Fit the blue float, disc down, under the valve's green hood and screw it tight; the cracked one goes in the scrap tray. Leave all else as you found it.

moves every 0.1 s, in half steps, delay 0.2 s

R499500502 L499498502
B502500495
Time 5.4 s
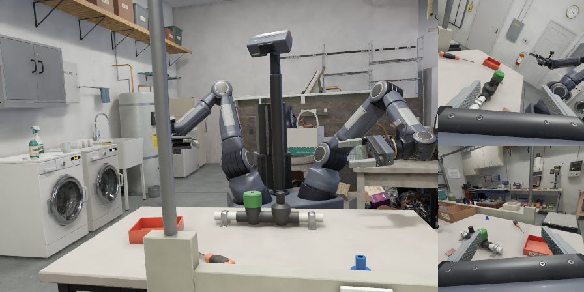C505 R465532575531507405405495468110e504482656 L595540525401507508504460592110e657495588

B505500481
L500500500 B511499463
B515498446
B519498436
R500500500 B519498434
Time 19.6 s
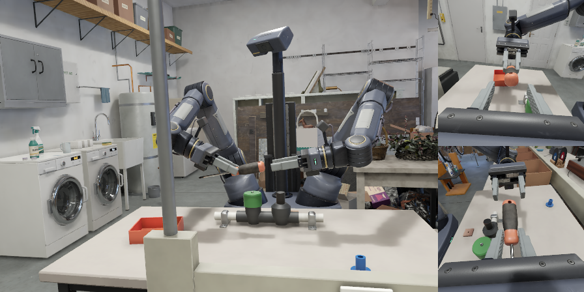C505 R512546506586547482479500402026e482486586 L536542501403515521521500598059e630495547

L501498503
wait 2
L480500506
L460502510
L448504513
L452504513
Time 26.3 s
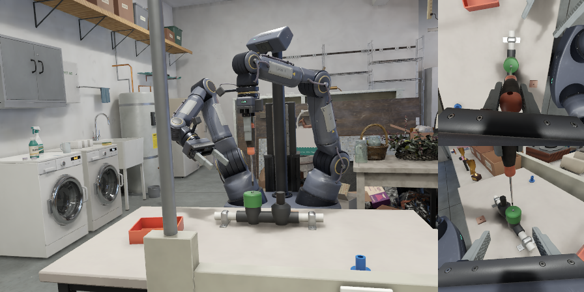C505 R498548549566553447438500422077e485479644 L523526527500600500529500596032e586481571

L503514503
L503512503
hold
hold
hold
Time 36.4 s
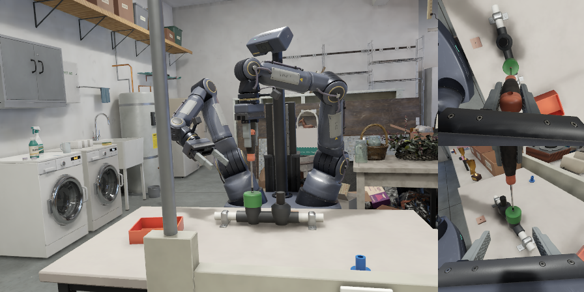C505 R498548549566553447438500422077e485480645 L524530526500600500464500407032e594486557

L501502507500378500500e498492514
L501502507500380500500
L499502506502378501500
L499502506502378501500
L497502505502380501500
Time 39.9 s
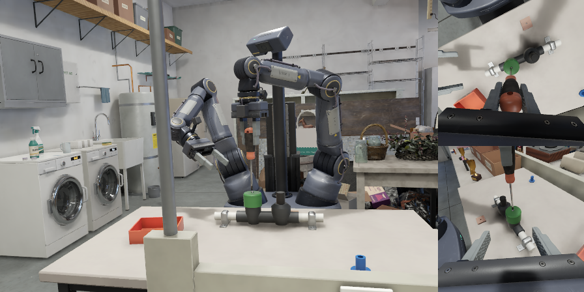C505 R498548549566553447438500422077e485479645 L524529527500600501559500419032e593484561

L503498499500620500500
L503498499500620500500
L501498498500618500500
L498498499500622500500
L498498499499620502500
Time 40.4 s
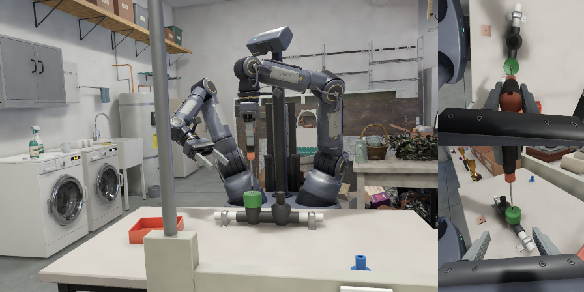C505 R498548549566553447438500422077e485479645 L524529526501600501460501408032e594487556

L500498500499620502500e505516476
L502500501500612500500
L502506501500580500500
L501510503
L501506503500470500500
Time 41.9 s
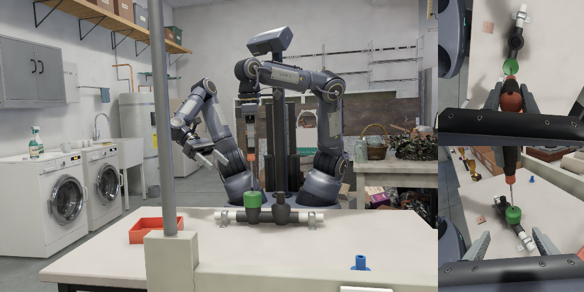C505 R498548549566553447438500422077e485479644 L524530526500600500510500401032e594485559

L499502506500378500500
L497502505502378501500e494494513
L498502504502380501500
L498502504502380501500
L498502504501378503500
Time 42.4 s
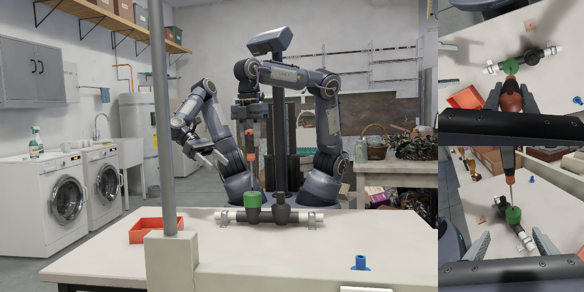C505 R498548549566553447438500422077e485479644 L523530527500600500592500460032e592483564

L498502504499378502500
L497502501500378500500
L497502501502380501500
L498502499499380502500
L500502500499378502500
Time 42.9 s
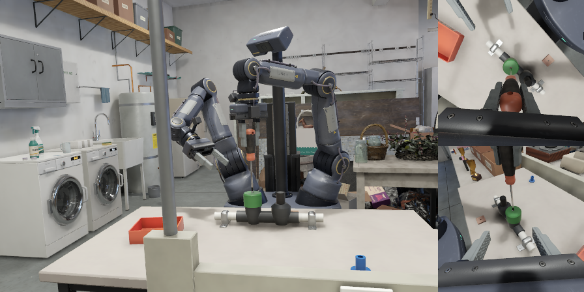C505 R498548549566553447438500422077e485479644 L523530527500600500581500559032e588481569

L500502500499386502500
L500502500500424500500
hold
L502502501500492500500
hold
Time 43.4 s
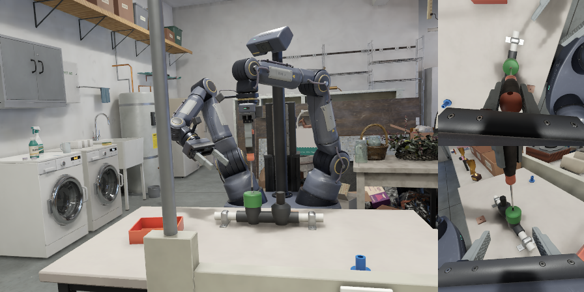C505 R498548549566553447438500422077e485479644 L522530527500600500509500600032e585481572

hold
L501496503499506502500
L503490503499520502500
L503490503499558502500
L505494504500594500500
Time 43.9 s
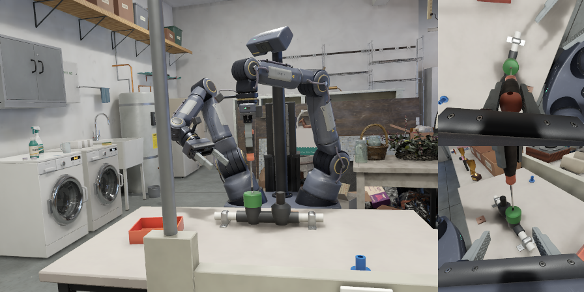C505 R498548549566553447438500422077e485479644 L522530527500600499512501599032e586481572

L505498504500614500500
L505498504500620500500
L505498503500620500500
L505498503500618500500
L505498503500618500500
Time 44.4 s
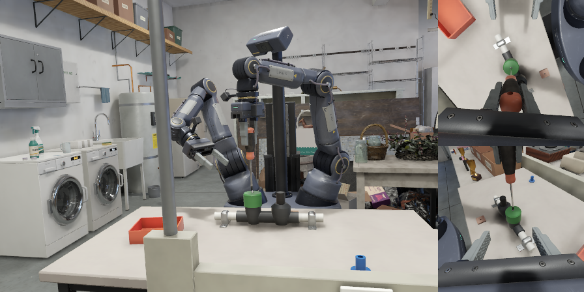C505 R498548549566553447438500422077e485479644 L523529527499600500583501556032e589481568

L506498501500618500500
L506498501500618500500
L506498501500620500500
L504498500500620500500e510512474
L504498500500620500500
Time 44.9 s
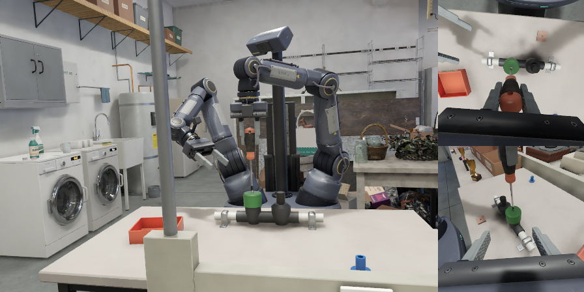C505 R498548549566553447438500422077e485479644 L523529527499600500590501457032e592483564

L503498497500618500500
L503500499500618500500
L503500499500618500500
L501498498500618500500
L501498498500620500500
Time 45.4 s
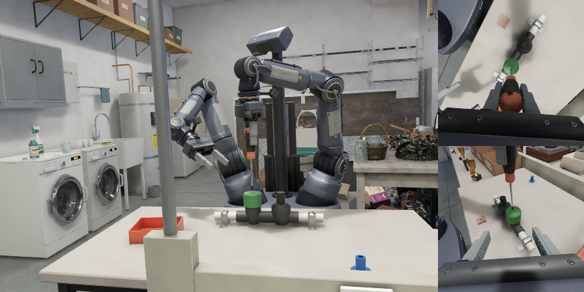C505 R498548549566553447438500422077e485479645 L524529527500600501507501400032e594486558

L501498498500618500500
L500498500499618502500
L500498500499620502500
L499498502500618500500
L499500502500614500500
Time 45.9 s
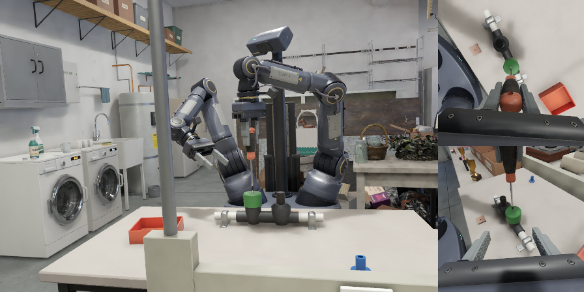C505 R498548549566553447438500422077e485479645 L523529526500600500417501444032e594489553

L499504502500582500500
L502510501
L504508502499470502500e503502497
L505502503500416500500e503494508
L505502503500386500500
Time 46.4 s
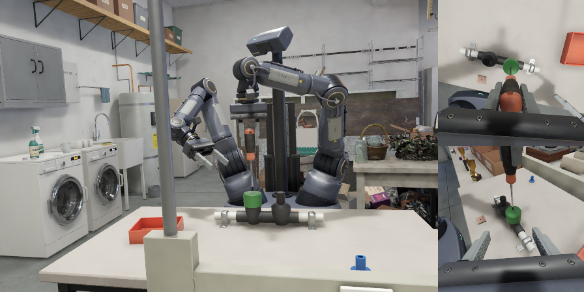C505 R498548549566553447438500422077e485479645 L523530526501600500400501506032e595490551

L505502504500380500500
L505502504500378500500
L505502504500378500500
L505502504502380501500
L502502505502380501500
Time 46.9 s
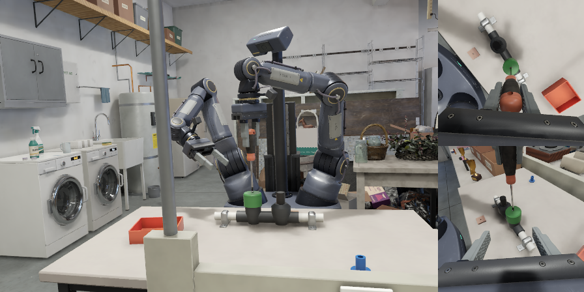C505 R498548549566553447438500422077e485479644 L524530526500600500439500420032e595487556

L502502505501378498500
L501502507501378498500
L501502507500380500500
L502502505502378501500
L500502504502378501500
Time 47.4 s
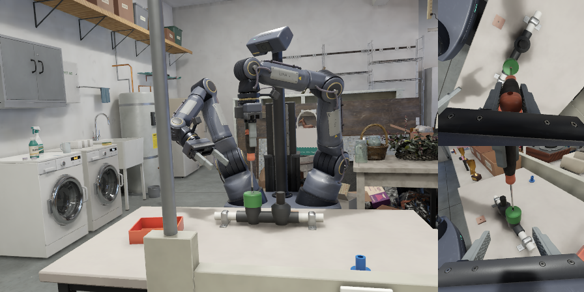C505 R498548549566553447438500422077e485479644 L524530527500600500538500407032e593484561

L500502504502380501500
L497502505500380500500
L497502505500380500500e492496514
L498502504500380500500
L499502502502380501500
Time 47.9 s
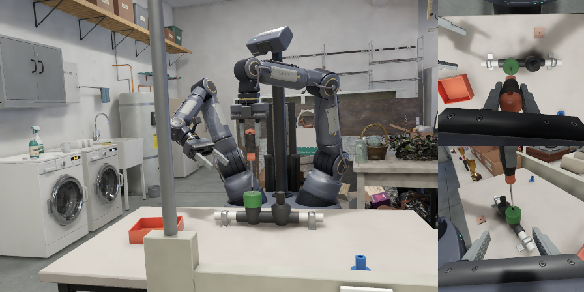C505 R498548549566553447438500422077e485479644 L523530527500600500599500487032e591482566

L497502501502378501500
L497502501500378500500
L499502502500380500500
L500502500499388502500
L500502500499426502500
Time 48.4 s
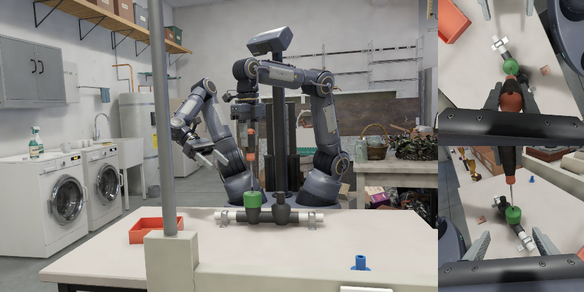C505 R498548549566553447438500422077e485479644 L522530527500600500561500579032e587481570

hold
L501502503500494500500
hold
hold
L502496501502508501500
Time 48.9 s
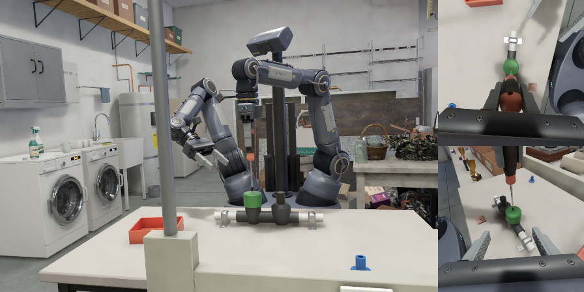C505 R498548549566553447438500422077e485479644 L522530527500600499522501598032e586481572

L502490501502522501500
L503490503499558502500
L504494506499594502500
L506498505500616500500
L505498503500618500500
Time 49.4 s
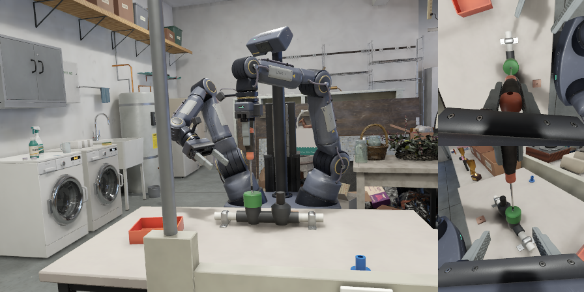C505 R498548549566553447438500422077e485479645 L522529527499600500557501582032e588481570

L505498503500618500500
L505498503500616500500
L506498501500620500500
L506498501500620500500
L506498501500618500500
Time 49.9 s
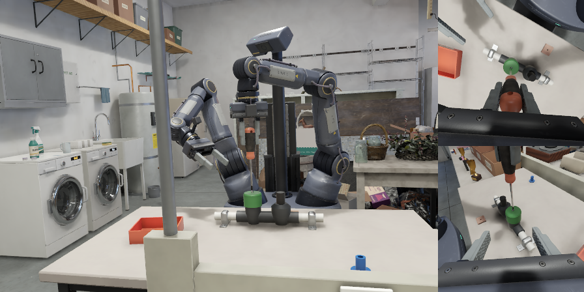C505 R498548549566553447438500422077e485479645 L523529527500600500600500493032e591482566

L506498501500616500500
L504498500500620500500
L503498497500622500500
L503500497500618500500
L503500499500620500500e507514475
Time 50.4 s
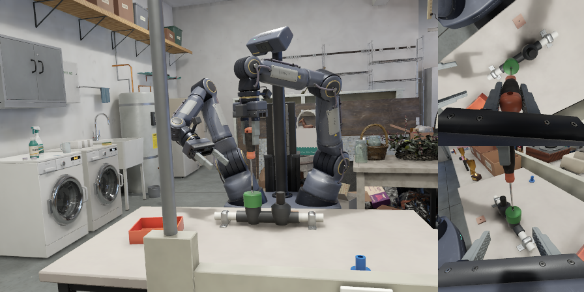C505 R498548549566553447438500422077e485479645 L524529527500600501544500410032e593484561

L503498499500620500500
L501498498500620500500
L501498498500620500500
L498498499499618502500
L498498499499618502500
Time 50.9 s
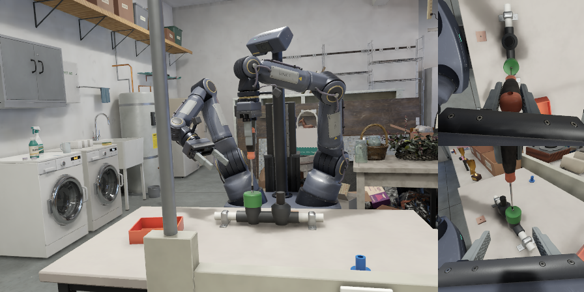C505 R498548549566553447438500422077e485480645 L524529526501600500444501417032e594487555

L499498502500620500500
L499498502500620500500
L499500502500614500500
L501504503500580500500
L501510503
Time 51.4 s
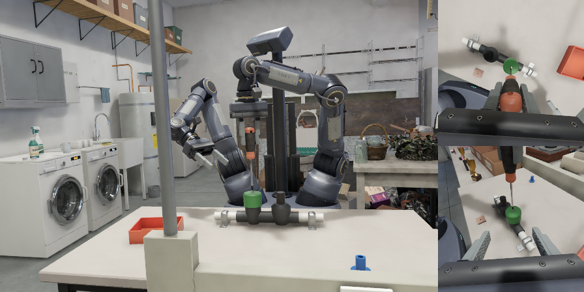C505 R498548549566553447438500422077e485480645 L523529526501600500400501506032e594490551

L504508502500470500500
L505502503500416500500e501494507
L505502503500388500500
L505502503500382500500
L505502503500378500500
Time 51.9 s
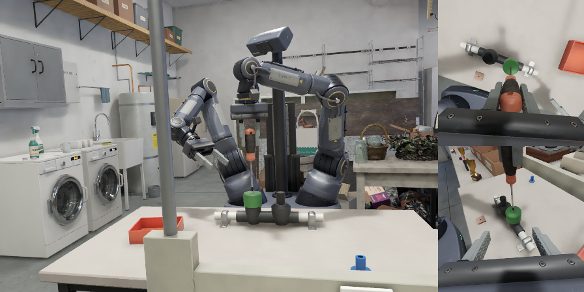C505 R498548549566553447438500422077e485479645 L523530526500600500403500476032e595490552

L505502504500376500500
L505502504500378500500
L505502504502380501500
L504502506502378501500
L502502505501378498500
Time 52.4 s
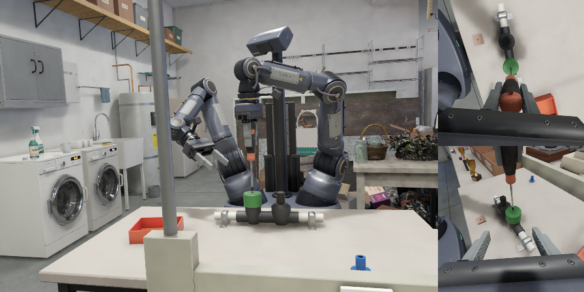C505 R498548549566553447438500422077e485479644 L524530526500600500473500404032e594486557

L501502507501378498500
L501502507502378501500
L501502507500380500500
L500502504502380501500
L498502504502380501500
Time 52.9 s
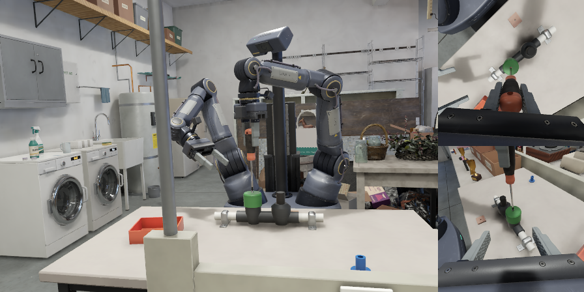C505 R498548549566553447438500422077e485479644 L524530527500600500570500429032e593483563

L498502504502380501500
L498502504500378500500e492496514
L498502504500380500500
L499502502500378500500
L499502502502380501500
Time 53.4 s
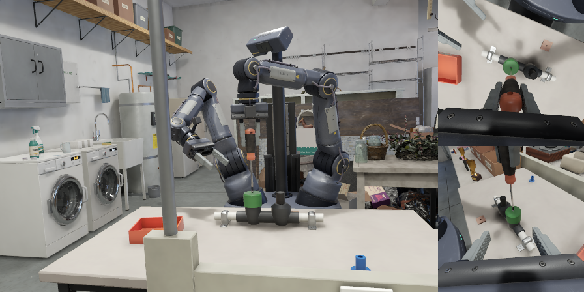C505 R498548549566553447438500422077e485480644 L523530527500600500597500525032e590482567

L497502501500376500500
L499502502500384500500
L500502500500424500500
L502502501499468502500
hold
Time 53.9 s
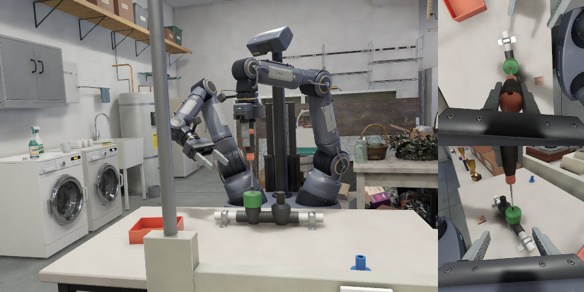C505 R498548549566553447438500422077e485480645 L522530527500600500539500592032e587481571

hold
L502496501502506501500
L501490503502520501500
L503490503500558500500
L505494504499594502500
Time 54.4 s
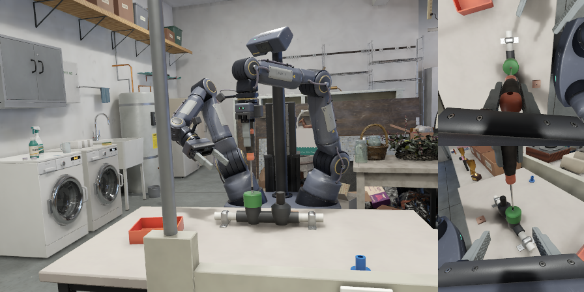C505 R498548549566553447438500422077e485480645 L522529527500600500541500591032e587481571

L507498503499614502500
L505498503500618500500
L505498503500618500500
L505498503500616500500
L506496501500618500500
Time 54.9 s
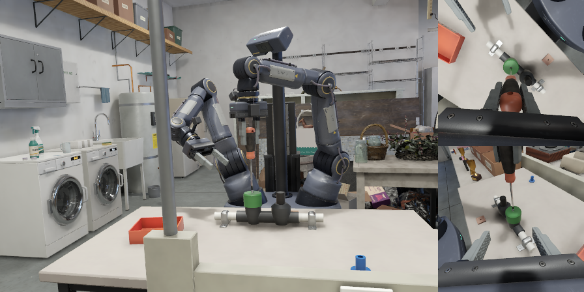C505 R498548549566553447438500422077e485480645 L523529527500600500598500521032e590482567

L506498501500618500500
L504498500500620500500
L504498500500620500500
L504498500500620500500
L503500499500620500500
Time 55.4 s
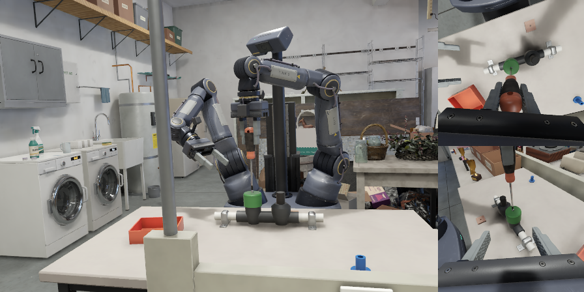C505 R498548549566553447438500422077e485480645 L524528527500600501567500426032e592484562

L503500497500618500500
L502498496500618500500
L501498498500618500500e505514474
L500498500499618502500
L500500500500618500500
